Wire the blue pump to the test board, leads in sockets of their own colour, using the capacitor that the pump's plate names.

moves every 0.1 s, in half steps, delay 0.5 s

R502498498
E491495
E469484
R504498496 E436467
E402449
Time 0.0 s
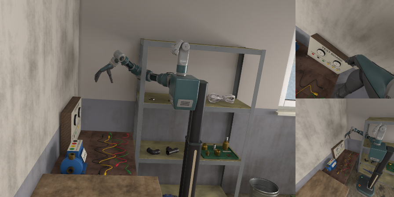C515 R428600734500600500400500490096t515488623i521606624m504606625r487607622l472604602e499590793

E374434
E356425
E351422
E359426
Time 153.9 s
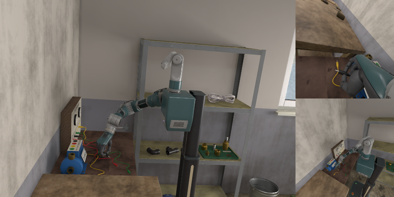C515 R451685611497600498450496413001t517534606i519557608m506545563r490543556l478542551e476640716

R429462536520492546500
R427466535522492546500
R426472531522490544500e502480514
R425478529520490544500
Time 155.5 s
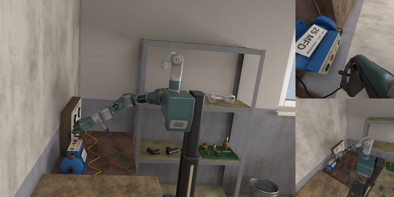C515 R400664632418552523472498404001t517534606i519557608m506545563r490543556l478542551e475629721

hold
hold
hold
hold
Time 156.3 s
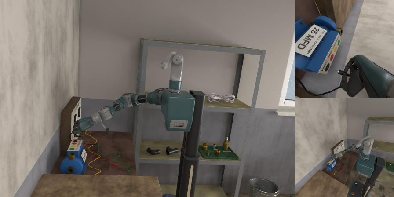C515 R400664632418552523472498404001t517534606i519557608m506545563r490543556l478542551e475629721

R505522496
R505528496
R505526496
R503520497
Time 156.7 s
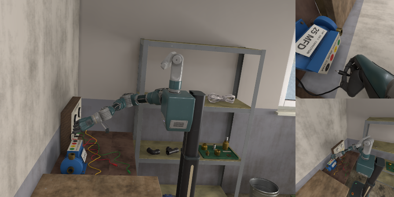C515 R400664632418552523472498404001t517534606i519557608m506545563r490543556l478542551e475629721

R503514497
R501510498
R503510497
R503510497
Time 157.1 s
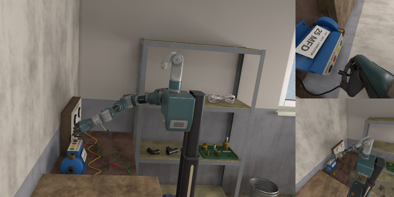C515 R400668632418552523471498404001t517534606i519557608m506545563r490543556l478542551e475632720

R503510497
R502508499t501506497i501494496
Rt502508496i502492495
Rt502509496i502491495
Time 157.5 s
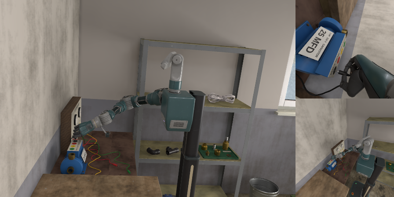C515 R400672632418552523471498404001t517534606i519557608m506545563r490543556l478542551e476634720

Rt502510495i502490494
Rt503513493i502487492
R504508501t503517491i503484490
R505512503t503517490i503484489e501496504
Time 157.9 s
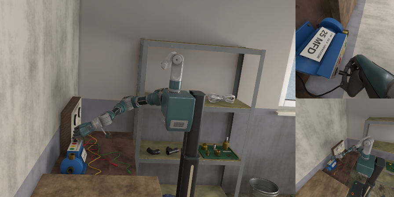C515 R400673632418552523472498404001t516535606i518557608m506545563r490543556l478542551e476635720

R506518505i504483489e504502505
R504524507t504517490e508510506
R504526507e507512504
R505532509
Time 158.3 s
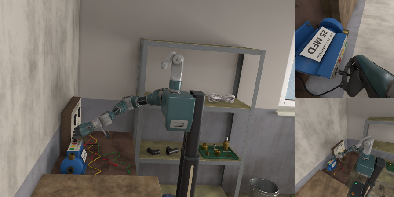C515 R400673632418552523472498404001t517535606i519557608m506545563r490543556l478542551e476635720

R503538510
R503542511
R503536511
hold
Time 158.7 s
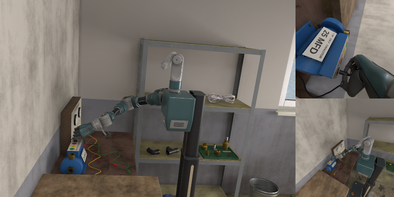C515 R400674632417551523472497404000t516536605i518557608m506545563r490543556l478542551e477635720

hold
R503512503t504514493i504483490
R504496499t503510495i503487493
R506492498t501504498i501495498
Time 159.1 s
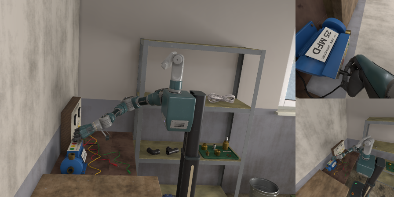C515 R401676632417551522472496404000t515537604i518558608m506545563r490543556l478542551e477636720

Rt499500499i499500500
R506498500t498499499i498501499
Rt498498501i499502500
Rt499497500i500502499
